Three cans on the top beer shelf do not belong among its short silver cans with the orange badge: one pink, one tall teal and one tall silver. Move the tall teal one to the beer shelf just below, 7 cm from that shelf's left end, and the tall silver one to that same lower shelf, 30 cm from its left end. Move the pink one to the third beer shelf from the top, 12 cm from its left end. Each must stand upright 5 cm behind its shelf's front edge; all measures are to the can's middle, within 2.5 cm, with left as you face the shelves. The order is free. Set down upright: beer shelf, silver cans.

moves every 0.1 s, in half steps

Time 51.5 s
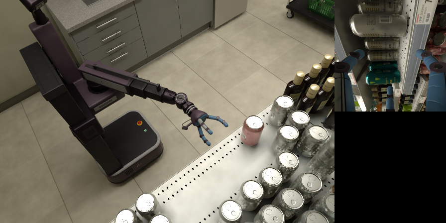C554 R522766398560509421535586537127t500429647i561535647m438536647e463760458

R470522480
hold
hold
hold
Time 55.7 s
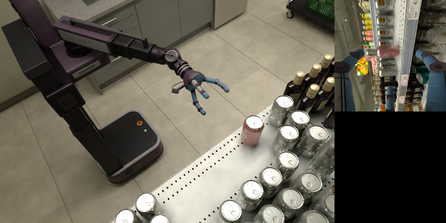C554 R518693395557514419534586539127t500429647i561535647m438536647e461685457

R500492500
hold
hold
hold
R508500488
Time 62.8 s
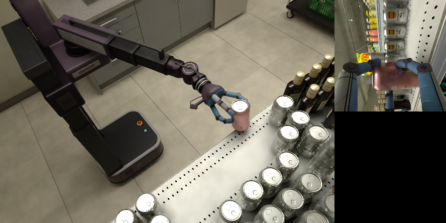C554 R534688374557506418538587533062t500468645i522512644m447528646e479684436

R430498615500496500500t499508497i486505496
R448498621500490500500
R470498626500484500500
R496498620500478500500t499507498m530480495
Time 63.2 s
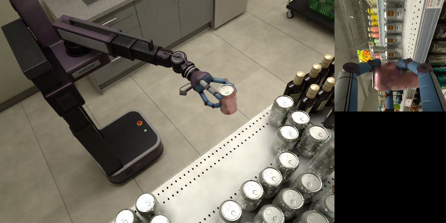C554 R526687393562506422536587535062t500468644i522513644m447528646e467684452

R516500606500474500500
R525500582502476500500
R527500560502480500500
R517498536
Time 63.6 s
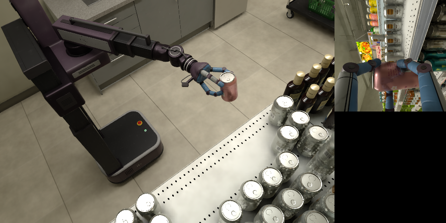C554 R530688406571506429531587539062t500468645i522513644m447528646e464684460

hold
R504498508
hold
hold
hold
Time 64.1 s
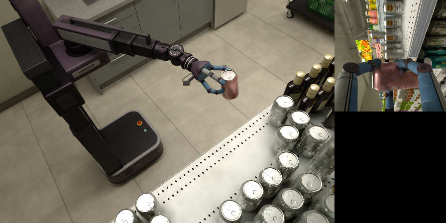C554 R531687408572507431530587540062t500468645i522513644m447528646e465683461

hold
R500502500e500506500
R500508500e500512500
R500516500e500520500
R498526500e498530500
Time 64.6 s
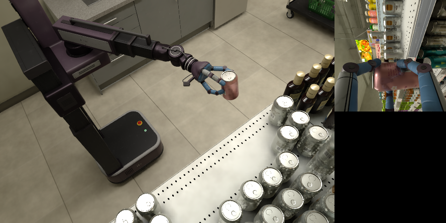C554 R531689408572506431531587540062t500468645i522513644m447528646e465684461

R498534500e498538500
R498544500e498546500
R500552500t499507498i486504496m531481495e500552500
R500562500e500558500
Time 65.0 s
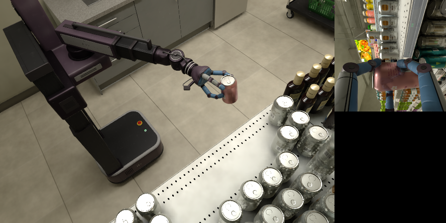C554 R531696407572506431531587540062t500468645i522513644m447528646e465691461

R500570502e500560500
R500572502e500562500
R500572502e500564500
R500568500e500564500
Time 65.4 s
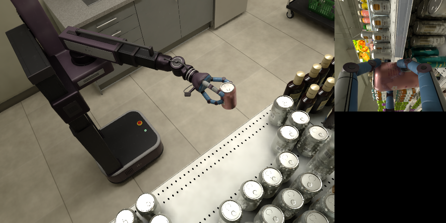C554 R531706408572508431530586540062t500469645i522513644m448529646e465700461

R500568500e500564500
R498568500e500564500
R498568500e498564500
R498566500e498564500
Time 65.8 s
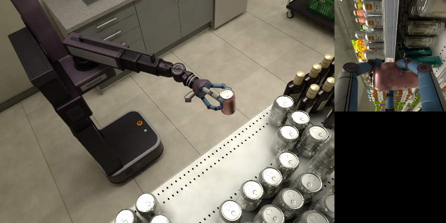C554 R531715408572508431530586540062t500469645i522513644m448529646e465710461

R500566500e500564500
R500566500e500564500
R500568502e500564500
R500568502e500564500
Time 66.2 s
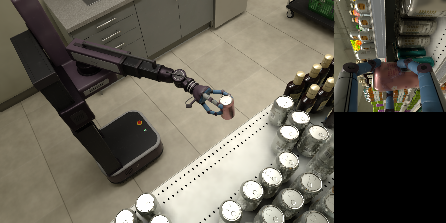C554 R531726408572508431530586540062t500469645i522513644m448529646e465720461

R500568502e500564500
R500568500e500564500
R500566500e500564500
R500566500e500564500
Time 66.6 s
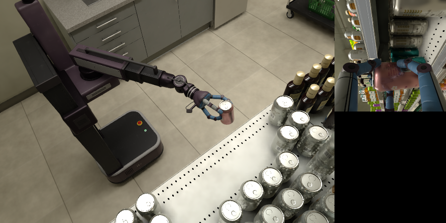C554 R531736408572508431530586540062t500469645i522513644m448529646e465730461

R498568500e498564500
R498568500e498564500
R498568500e498564500
R500568500e500564500
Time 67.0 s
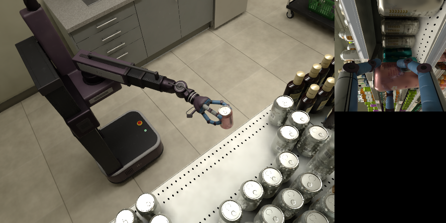C554 R531746408572508431530586540062t500469645i522513644m448529646e465740461

R500568500e500564500
R500568500e500564500
R500566502e500564500
R500568502e500564500
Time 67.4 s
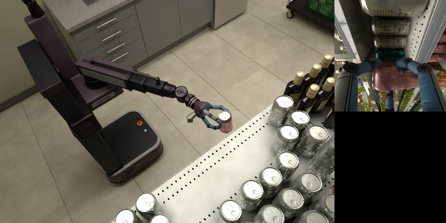C554 R531756408572508431530586541062t500469645i522513644m448529646e465750461

R500566502e500564500
R500566500t499506498m530481494e500564500
R500566500e500564500
R500568500e500564500
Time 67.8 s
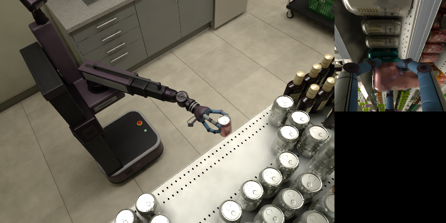C554 R531766408572508431530586540062t500469645i522513644m448529646e465760461

R500568500e500564500
R498568500e498564500
R498566500e498564500
R498564500e498564500
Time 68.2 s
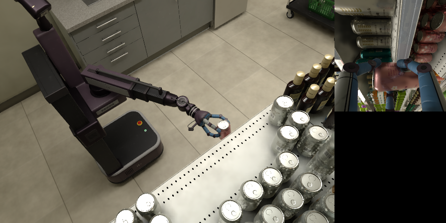C554 R531775408572508431530586540062t500469645i522513644m448529646e465770461

R500560500e500564500
R500554500e500564500
R500546500e500554500
R500536502e500542500
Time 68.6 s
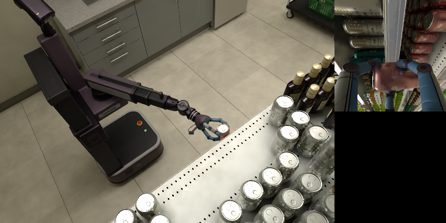C554 R531785407572506431531587540062t500469645i522513644m448529646e465780461

R500526502e500530500
Re500518500
hold
R500502500
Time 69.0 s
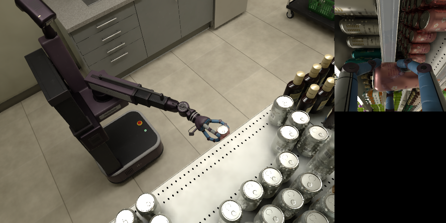C554 R531787408572506431531587540062t500469645i522513644m448529646e465783461

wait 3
R498502500
R498512500e498516500
R500526500e498530500
R500544500e500544500
